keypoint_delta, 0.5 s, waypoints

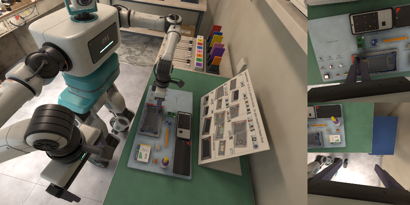R -155 491 134, 0 100 0, -35 0 -94, 128. L 71 655 526, 0 100 0, -17 0 -99, 12. Base. Camera 1505, 5 77 64, 100 -6 0

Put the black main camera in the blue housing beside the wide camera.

R500500500 L499504500501500504499500495 B500500500
